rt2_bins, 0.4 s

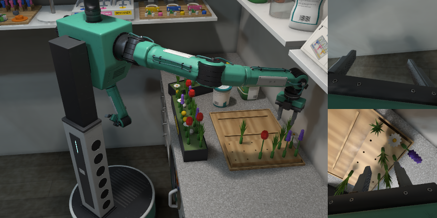R 321 -899 1108, -1 0 -100, -4 -100 0, 49. L 330 286 587, 24 86 -44, 59 -49 -64, 110. Base. Camera -894 -1175 1939, 65 52 -56, 62 -79 -2

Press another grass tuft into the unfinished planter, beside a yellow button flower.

0 127 127 98 128 128 128 142 128 128 128 128 128 128 0 128 128 128
